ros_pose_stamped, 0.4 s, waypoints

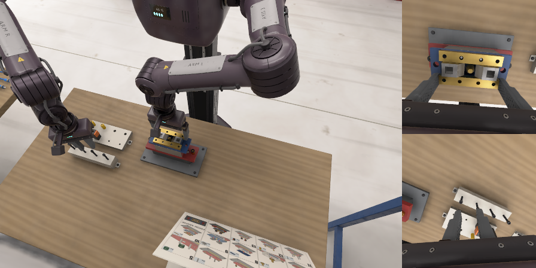R 502 -202 172, 0 0 -100, 51 -86 0, 26. L 357 40 145, 0 0 -100, 1 -100 0, 103. Base. Camera 709 287 857, -46 -18 -87, -31 95 -3
right_pose: {position: {x: 0.5025, y: -0.2015, z: 0.1719}, orientation: {x: -0.965, y: -0.262, z: 0.001, w: 0.000}}
right_gripper: {position: 0.0257}
left_pose: {position: {x: 0.3571, y: 0.0399, z: 0.1449}, orientation: {x: -1.000, y: -0.003, z: 0.002, w: 0.001}}
left_gripper: {position: 0.1032}
base: {forward: 0.0000, left: 0.0000, turn_left: 0.000}

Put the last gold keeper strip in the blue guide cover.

right_pose: {position: {x: 0.5022, y: -0.2018, z: 0.1719}, orientation: {x: -0.965, y: -0.263, z: 0.002, w: 0.000}}
left_pose: {position: {x: 0.3573, y: 0.0401, z: 0.1402}, orientation: {x: -1.000, y: -0.008, z: 0.000, w: 0.000}}
left_gripper: {position: 0.1100}
base: {forward: 0.0001, left: -0.0002, turn_left: 0.001}
